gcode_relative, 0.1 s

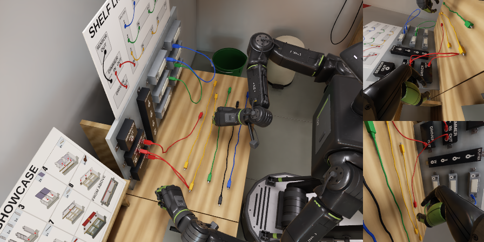R 452 -50 96, 26 -58 -77, 94 34 6, 10, tips 15 29 125, 15 64 125, 6 43 74, -10 40 66, -21 39 59. L 582 343 113, 71 -7 -70, -23 92 -32, 8, tips 15 -31 125, 15 -63 125, 6 -43 75, -10 -40 66, -22 -39 60. Base. Camera 365 675 1066, 20 -56 -80, -96 -28 -5

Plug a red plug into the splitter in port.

T1 G91 G1 X-1.4 Y-13.0 Z-4.6 A-1.3 B0.8 C-3.8 S9.5
T2 G91 G1 X0.0 Y0.0 Z0.0 A0.0 B0.0 C0.0 S8.0
